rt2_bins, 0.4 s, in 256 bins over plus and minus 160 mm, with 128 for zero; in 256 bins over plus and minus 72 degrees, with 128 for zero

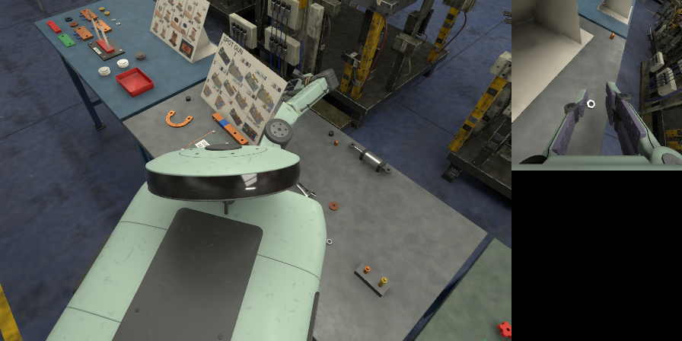R 1017 51 69, 37 70 -61, 93 -24 29, 31. Base. Camera -167 -147 1005, 59 17 -79, 28 -96 0

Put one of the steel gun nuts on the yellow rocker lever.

0 128 129 125 128 128 128 190 128 128 128
